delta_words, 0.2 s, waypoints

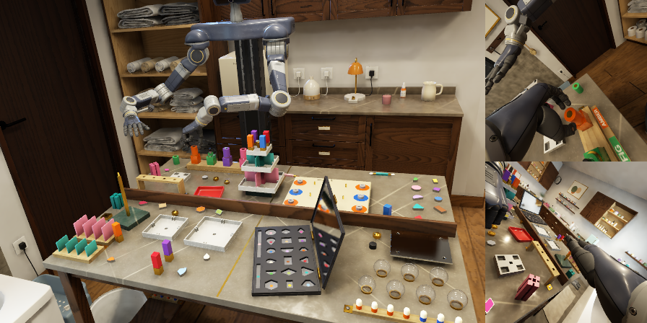R -512 579 1611, 16 88 -44, 29 -47 -83, 30, tips 56 103 74, 27 144 97, 4 153 102, -17 144 97, -40 123 85. L -287 636 1670, -7 100 3, 94 7 -35, 36, tips 15 -21 124, 24 -72 125, 6 -73 125, -10 -40 66, -21 -39 59. Base. Camera 752, -4 40 91, 100 9 0

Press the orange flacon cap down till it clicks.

R right 1 tipaway 0 close 1t501500500l500500500 L left 1 down 7 away 2 tipright 1 close 7t500496500i500505500m500504500r500500500l500500499 B500500500
